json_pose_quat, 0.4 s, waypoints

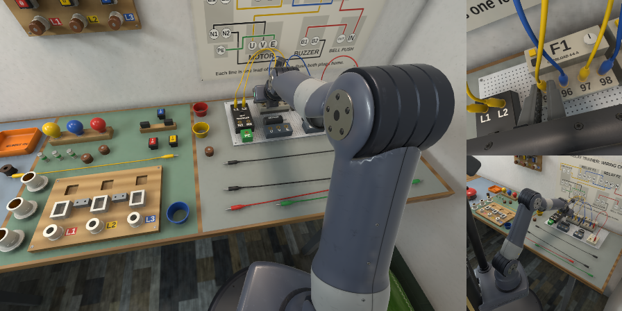R 641 288 65, 58 30 -75, 46 -89 0, 10. Base. Head 20 52. Camera 11 179 545, 58 21 -79, 34 -94 0
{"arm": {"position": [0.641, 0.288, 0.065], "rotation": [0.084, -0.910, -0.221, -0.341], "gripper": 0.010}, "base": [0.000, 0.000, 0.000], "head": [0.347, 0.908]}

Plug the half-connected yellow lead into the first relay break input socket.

{"arm": {"position": [0.641, 0.287, 0.045], "rotation": [0.082, -0.912, -0.221, -0.335], "gripper": 0.000}}
